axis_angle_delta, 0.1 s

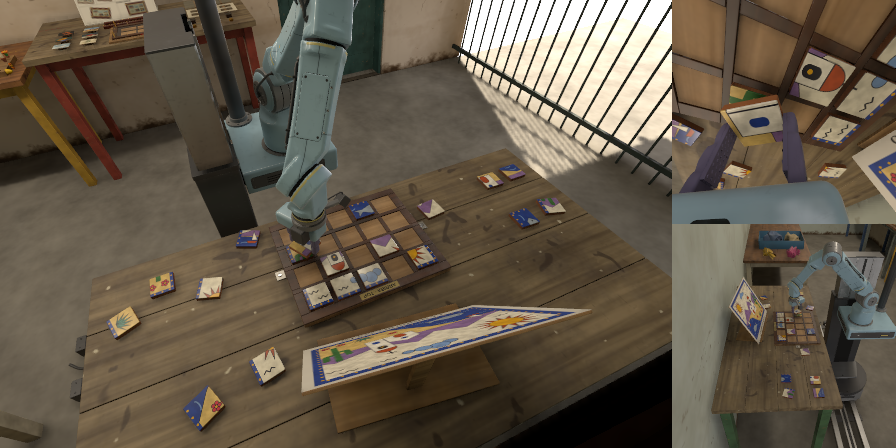R -13 -449 69, -1 0 -100, 54 -84 -1, 51. Base. Camera -113 -899 656, 22 63 -75, 93 -37 -4

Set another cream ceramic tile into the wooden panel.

position: 2.3 0.6 -0.5; rotation: 0.00 0.00 -1.00 20.0; gripper: 4.6
